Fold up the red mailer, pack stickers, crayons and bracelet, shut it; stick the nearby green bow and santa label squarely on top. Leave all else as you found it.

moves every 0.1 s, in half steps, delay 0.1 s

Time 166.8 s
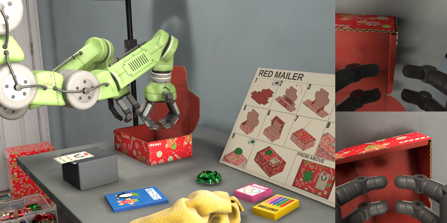C511 R487576590490598515407496464008t518488631i518512630m482512631r482488630e438535531 L462575626530593520445500584026t518521630i518478630m482479631r482521631e377551592

B470528500
L486496502 B462536500
B459540500
B460538500
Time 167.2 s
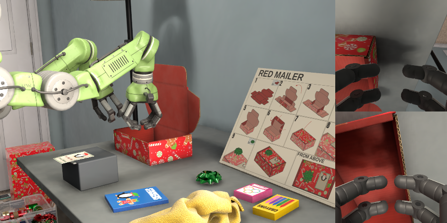C511 R474576593490598515407496464008t518488631i518512630m482512631r482488630e424535534 L448575629530593520445500584026t518521630i518478630m482479631r482521631e362551595

B466532500
B476522500
B489511500
hold
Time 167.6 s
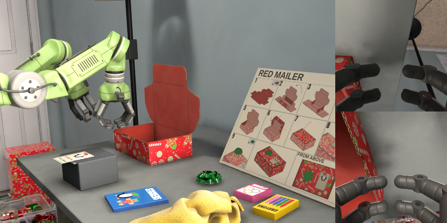C511 R453575598491598515407496464008t518488631i518512630m482512631r482488630e405535539 L427575635531593520445501584026t518521630i518478630m482479631r482521631e344551600

hold
hold
hold
hold
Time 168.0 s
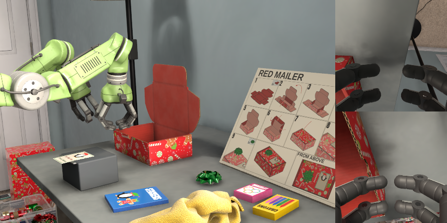C511 R454576598490598515407496464008t518488631i518512630m482512631r482488630e404535539 L429576634530593520445500584026t518521630i518478630m482479631r482521631e343551600

hold
hold
hold
hold
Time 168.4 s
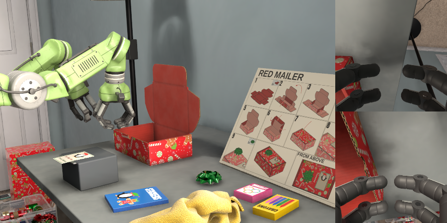C511 R453576598490598515407496464008t518488631i518512630m482512631r482488630e404535539 L428575634530593520445500584026t518521630i518478630m482479631r482521631e343551600

hold
hold
R498502498 L498502498
R498506498e502508502 L498506498e502508502
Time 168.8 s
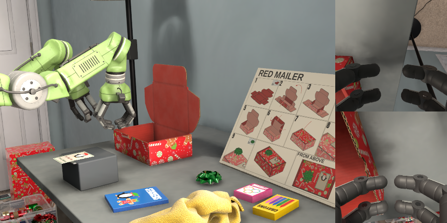C511 R453576598490598515407496464008t518488631i518512630m482512631r482488630e404535539 L428575634530593520445500584026t518521630i518478630m482479631r482521631e343551600

hold
hold
hold
hold
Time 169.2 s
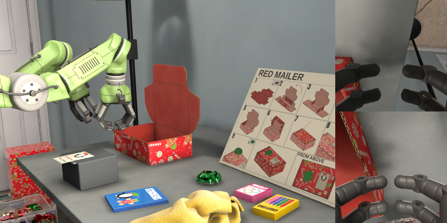C511 R453577598490598515407496464008t518488631i518512630m482512631r482488630e404536539 L428576634530593520445500584026t518521630i518478630m482479631r482521631e343552600

R506488464498520500500
R516480430496540501500
R525484408494550501500
R529494399492550501500
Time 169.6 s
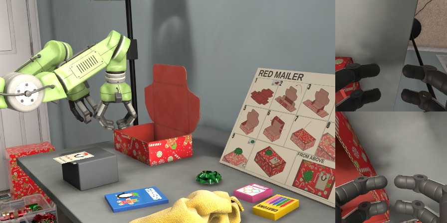C511 R455575592492599515403496477008t518488631i518512630m482512631r482488630e403536535 L428576634530593520445500584026t518521630i518478630m482479631r482521631e343552600

R533500397492550503500
R535500398492550503500 L500500500
R535500400492548501500
R533500399492548501500
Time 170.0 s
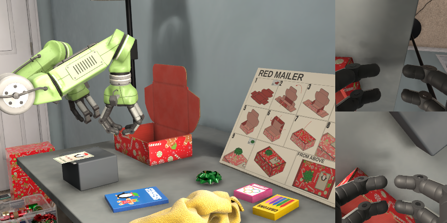C511 R463574568496599513402494517008t518488631i518512630m482512631r482488630e401535526 L428576634530593520445500584026t518521630i518478630m482479631r482521631e343552600

R533500399494548501500
R531500397494550501500
R523504397492550501500
R512510396492550501500
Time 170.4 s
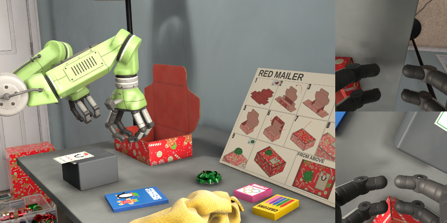C511 R470574547499600510414494551008t518488631i518512630m482512631r482488630e401534518 L428576634530593520445500584026t518521630i518478630m482479631r482521631e343552600

R502514396492548501500
R492518398492548501500e479514473
R486520399492548501500e477516474
R484522397492548501500e477516476
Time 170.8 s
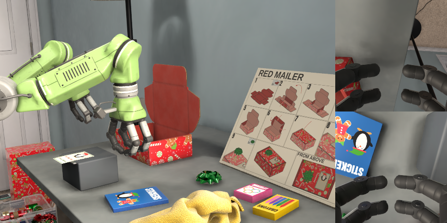C511 R471577528500600506434496575008t518488631i518512630m482512631r482488630e397535512 L428576634530593520445500584026t518521630i518478630m482479631r482521631e343552600

R486520397492548501500e482514477 Le502498502
R485520405492546501500
R490512441494530501500
R494506477
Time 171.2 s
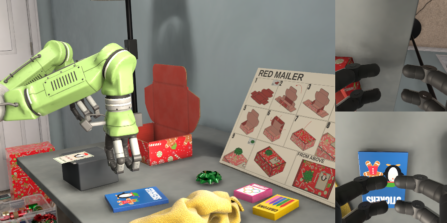C511 R468582507500600501463499593008t518488631i518512630m482512631r482488630e393538507 L428576634530593520445500584026t518521630i518478630m482479631r482521631e343552600

hold
R498498502
hold
hold
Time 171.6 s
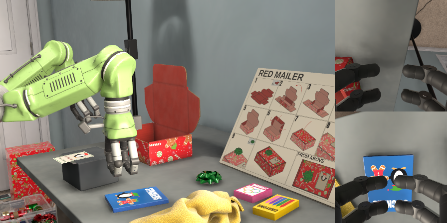C511 R468583504500600500468500595008t518488631i518512630m482512631r482488630e393539506 L428576634530593520445500584026t518521630i518478630m482479631r482521631e343552600

hold
R498498502
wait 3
Rt500497503i500502503m500503503r500498503
Rt500485512i500515512m500515512r500485512
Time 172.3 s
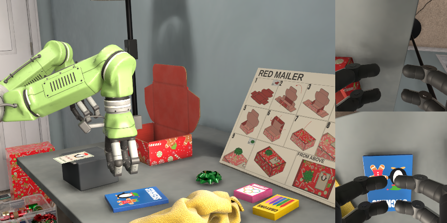C511 R468583504500600500468500595008t518488631i518512631m482512631r482488630e393539506 L428576634530593520445500584026t518521630i518478630m482479631r482521631e343552600

Rt500465517i500538518m500538518r500463518
Rt500450513i500550513m500550513r500450513
Rt500458504i500545503m500545503r500455503
Rt500473498i500527498m500527498r500472498
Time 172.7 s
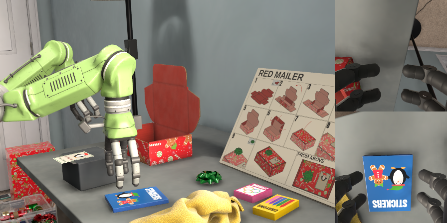C511 R468583504500600500468500595078t518453649i518547649m482547649r482454649e393539506 L428576634530593520445500584026t518521630i518478630m482479631r482521631e343552600

hold
Ri500504499m500504499
hold
R504504501t500508500i500496500m500496500r500505500
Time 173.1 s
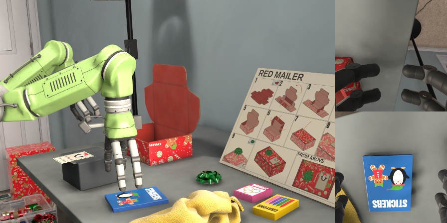C511 R468583504500600500468500595126t518427647i518573647m482573647r482426647e393539506 L428576634530593520445500584026t518521630i518478630m482479631r482521631e343552600

R515514504t500506500
R523524506i500496500m500496500
R527528505500498500500t500502499i500496499m500497499r500504499
R523532504t500502500m500497500
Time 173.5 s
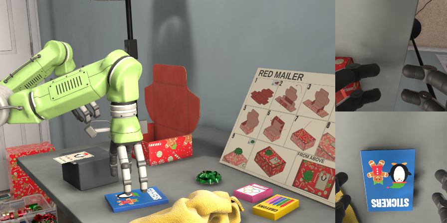C511 R471586505499600500468500595120t518432647i518568647m482569647r482431647e396540506 L428576634530593520445500584026t518521630i518478630m482479631r482521631e343552600

R513536504t500503502i500494502m500494502r500507502
R502538502t501500500i500499500m500499500r500501500
R500534500t500503501i500492502m500493502r500508502
R498524500t500511501i500482502m500483502r500518502
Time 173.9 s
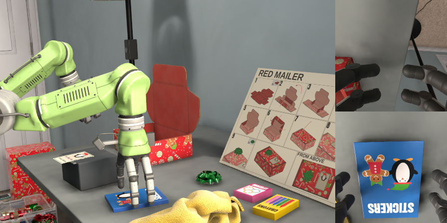C511 R474593505499600500467500594113t518435648i518564648m482564648r482436648e398543507 L428576634530593520445500584026t518521630i518478630m482479631r482521631e343552600

Rt500499499i500503499m500502499r500497499
Ri500508498m500506498r500492498
Rt500497499i500505498m500505498r500496498
Rt500507500i500493499m500495499r500508499
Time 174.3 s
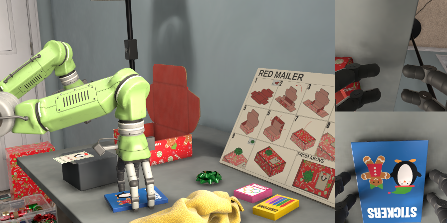C511 R474596506500600500467500594112t519436647i518563647m482563647r482437647e398544507 L428576634530593520445500584026t518521630i518478630m482479631r482521631e343552600

Rt500514500i500489500m500490500r500511500
Rt500513500i500488500m500489500r500512500
Ri500488500m500488500r500512500
Rt500492500i500501500m500495500r500501500
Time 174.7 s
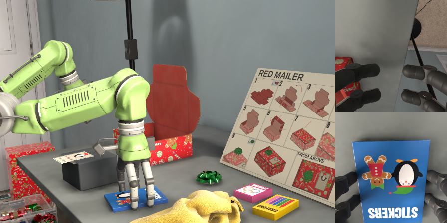C511 R474596506500600500467500594092t519447647i518555646m482556647r482447646e398544507 L428576634530593520445500584026t518521630i518478630m482479631r482521631e343552600

Rt500499501i500490501m500491501r500509501
Rt500509501i500480501m500481501r500520500
Rt500518500i500470499m500471499r500530498
Rr500530498
Rt500514500
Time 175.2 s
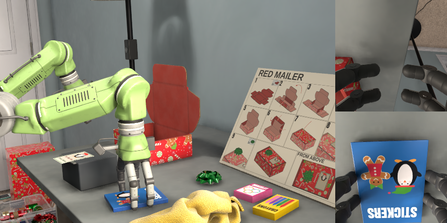C511 R474596506500600500467500594090t519447648i518553647m482553647r482448647e398544507 L428576634530593520445500584026t518521630i518478630m482479631r482521631e343552600

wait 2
R498484498
R498460498
R498426500500496498500
R497404507500494500500
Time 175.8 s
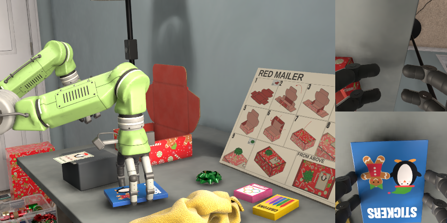C511 R474593505500600500467500594090t519447648i518552647m482553647r482447647e398543507 L428576634530593520445500584026t518521630i518478630m482479631r482521631e343552600

R499404531500492500500
R502422559500492500500
R505454584500494500500
R505480601500494502500
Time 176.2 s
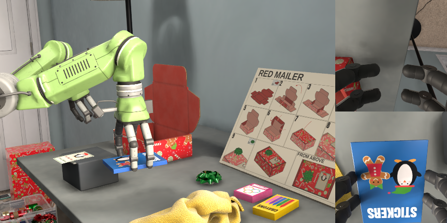C511 R474575511501600500462500592090t519447648i518552647m482552647r482447647e400533508 L428576634530593520445500584026t518521630i518478630m482479631r482521631e343552600

R505496609500494502500
R505498609502494500500
R505498611502494500500
R505496611502494500500
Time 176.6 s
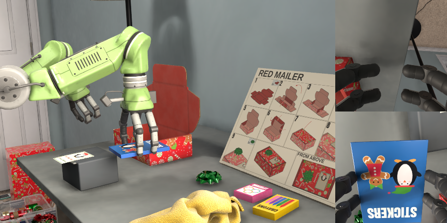C511 R476573536500600499458500591090t519447648i518552647m482552647r482447647e403530516 L428576634530593520445500584026t518521630i518478630m482479631r482521631e343552600

R503498609502494500500
R503498609502494498500
R503498609502494498500
R503496609502494500500
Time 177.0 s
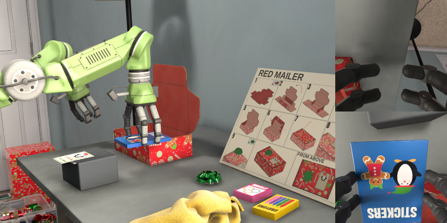C511 R477573559500600499454501589090t519447648i518552647m482552647r482447647e409527525 L428576634530593520445500584026t518521630i518478630m482479631r482521631e343552600

R501496609502494500500
R501496609502494498500
R502498607502494498500
R502496607502494498500
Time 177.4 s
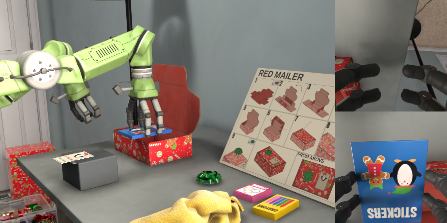C511 R478573582500600499450501587090t519447648i518552647m482552647r482447647e414522537 L428576634530593520445500584026t518521630i518478630m482479631r482521631e343552600

R502496607502494498500
R501496601
R501496565
R500496524504498499500
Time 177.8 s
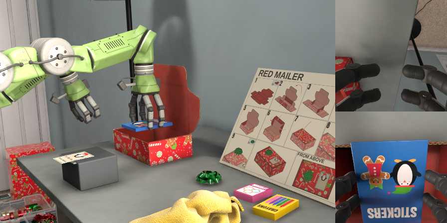C511 R478573603499600498447501585090t519447648i518552647m482552647r482447647e420515552 L428576634530593520445500584026t518521630i518478630m482479631r482521631e343552600

hold
hold
hold
Re500514500
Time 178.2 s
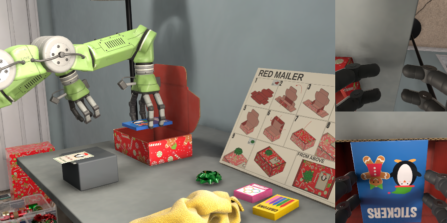C511 R478573604500600500447500585090t519447648i518552647m482552647r482447647e421514553 L428576634530593520445500584026t518521630i518478630m482479631r482521631e343552600

R500500498500500498500
hold
R504506501
R515520505
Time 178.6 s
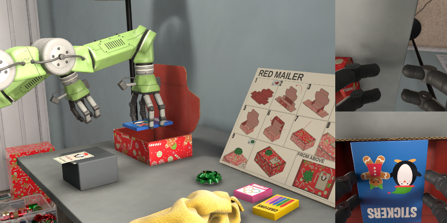C511 R479573605500600500447500585090t519447648i518552647m482552647r482447647e421515553 L428576634530593520445500584026t518521630i518478630m482479631r482521631e343552600

R519534507
R517544505
R511550502
R504552499
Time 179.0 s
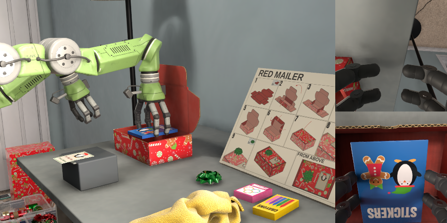C511 R482580606500600499447500585090t519447648i518552647m482552647r482447647e424515555 L428576634530593520445500584026t518521630i518478630m482479631r482521631e343552600

R500550498
R498548498
R498540498
R498528500
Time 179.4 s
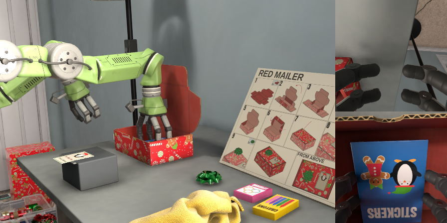C511 R483591606500600500447500585090t519447648i518552647m482552647r482447647e425519556 L428576634530593520445500584026t518521630i518478630m482479631r482521631e343552600

R498514500t500507500i500486500m500487500r500515500
R496506499t499500500i500500501m500500501r500500501
Rt500499500i500501500m500501500r500499500
Rt500499500i500502500m500502500r500499500
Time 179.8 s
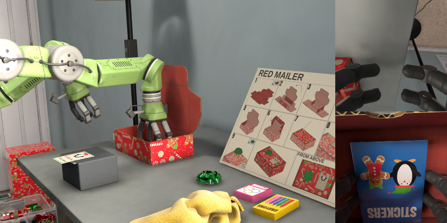C511 R483595606500600500447500585091t518446647i518553647m482553647r482446647e425520556 L428576634530593520445500584026t518521630i518478630m482479631r482521631e343552600

Rt500498500i500502500m500502500r500499500
Rt500498500i500502500m500502500r500498500
Rt500494500i500507500m500505500r500494500
Ri500508500r500495500
Rt500497499i500508499
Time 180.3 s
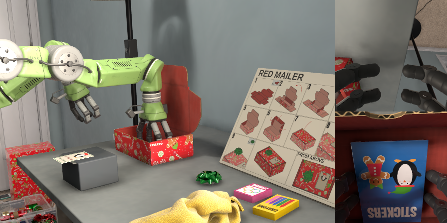C511 R483595606500600500447500585099t518442648i518556647m482557647r482443647e425520556 L428576634530593520445500584026t518521630i518478630m482479631r482521631e343552600

Ri500503499
R498488498i500499500
R497472496m500501499
R495452497i500498500
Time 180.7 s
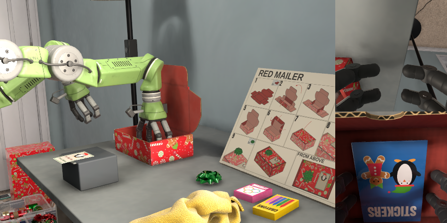C511 R483594606500600500447500585108t518439647i518562647m482560647r482440647e425520556 L428576634530593520445500584026t518521630i518478630m482479631r482521631e343552600

R491436495
R487428494
R485424495e493480495
R487440496e498484500 L498496498
